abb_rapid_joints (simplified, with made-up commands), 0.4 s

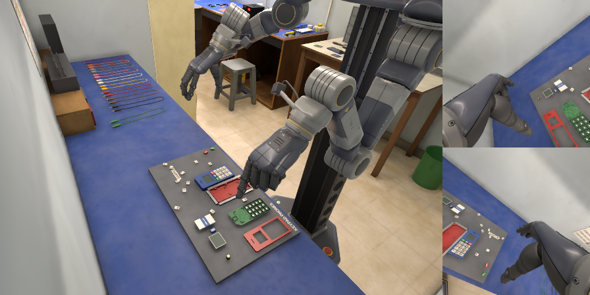R joints 60 57 -75 129 40 -98 48, 418 -195 283, 0 0 -100, 100 0 0, 96, tips 15 -12 123, 21 106 124, 4 105 125, -13 106 122, -28 104 102. L joints 4 28 -2 112 2 -103 0, 499 205 258, 0 0 -100, -100 0 0, 72, tips 15 12 123, 15 -106 124, 6 -44 75, -10 -40 67, -21 -39 60. Torso joints 657. Base. Camera 805 496 673, -44 -66 -61, -85 53 4
T_ROB_R: MoveAbsJ [60.4,57.5,-74.6,129.0,39.8,-98.1,47.9], v10, fine, tool0;
T_ROB_R: g_MoveTo 96.0;
T_ROB_R: Set_thumb [14.9,-12.0,123.1];
T_ROB_R: Set_index [21.1,105.6,124.2];
T_ROB_R: Set_middle [3.9,104.7,125.3];
T_ROB_R: Set_ring [-12.6,106.4,121.7];
T_ROB_R: Set_little [-28.2,104.3,102.3];
T_ROB_L: MoveAbsJ [3.8,28.4,-2.3,111.5,2.0,-102.8,-0.3], v10, fine, tool0;
T_ROB_L: g_MoveTo 71.8;
T_ROB_L: Set_thumb [15.1,12.3,123.0];
T_ROB_L: Set_index [15.5,-105.5,123.8];
T_ROB_L: Set_middle [6.0,-43.5,74.8];
T_ROB_L: Set_ring [-9.7,-40.2,66.7];
T_ROB_L: Set_little [-20.9,-38.6,60.4];
Set_torso [657.3];
Set_base [0.0,0.0,0.0];

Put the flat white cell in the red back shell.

T_ROB_R: g_MoveTo 70.8;
T_ROB_R: Set_index [16.4,105.6,124.2];
T_ROB_R: Set_middle [5.9,43.0,78.4];
T_ROB_R: Set_ring [-10.0,39.2,69.9];
T_ROB_R: Set_little [-20.7,37.2,68.6];
T_ROB_L: g_MoveTo 71.6;
T_ROB_L: Set_thumb [15.0,12.0,123.1];
T_ROB_L: Set_index [15.4,-105.7,123.9];
T_ROB_L: Set_middle [5.9,-43.2,75.0];
T_ROB_L: Set_ring [-9.8,-40.3,66.2];
T_ROB_L: Set_little [-20.5,-38.5,60.2];
